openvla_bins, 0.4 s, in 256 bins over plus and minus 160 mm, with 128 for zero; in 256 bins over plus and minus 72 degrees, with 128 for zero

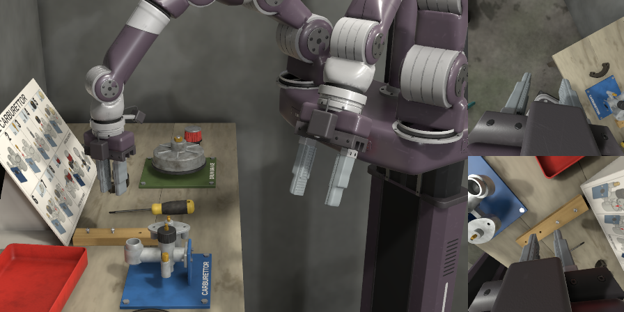R -254 64 1440, 1 92 38, -90 -15 40, 27. L 118 52 991, -26 96 5, -79 -24 56, 49. Base. Camera 1583, 0 -92 -39

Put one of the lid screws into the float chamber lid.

112 170 157 128 127 127 66 128 128 128 128 128 128 133 128 128 128
